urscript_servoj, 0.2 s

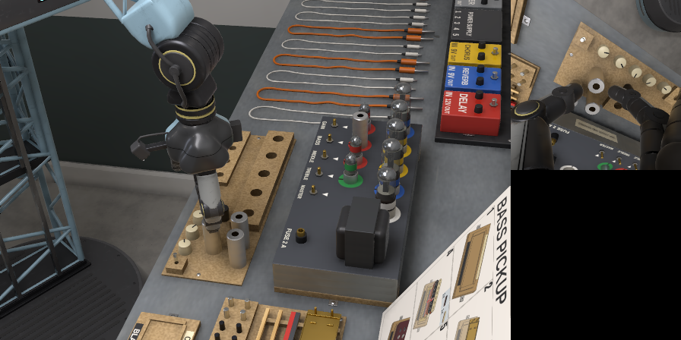R joints 10 47 21 105 -29 33 -121, 710 70 83, 0 0 -100, -87 49 0, 36, tips 0 -31 176, 30 122 160, 0 28 178, -30 124 157. Torso joints 667. Camera 1507 -495 867, -62 52 -59, 68 73 -7
servoj([0.1696, 0.8255, 0.3653, 1.8257, -0.5000, 0.5831, -2.1178])
rq_move(195)
set_thumb([0.000, -0.031, 0.176])
set_index([0.030, 0.122, 0.160])
set_middle([0.000, 0.028, 0.178])
set_ring([-0.030, 0.124, 0.157])
set_torso([0.667])

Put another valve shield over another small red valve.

servoj([0.1586, 0.8552, 0.3481, 1.8243, -0.5150, 0.5531, -2.1057])
set_thumb([0.000, -0.030, 0.176])
set_index([0.030, 0.126, 0.155])
